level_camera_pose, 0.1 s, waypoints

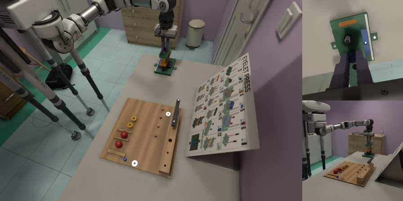R 59 475 721, 0 100 0, -95 0 31, 13. Base. Camera 639, -4 81 59, 100 5 0
R515619430500600500405500531013 B500500500

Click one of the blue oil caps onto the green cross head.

R515622430500600500405500531000
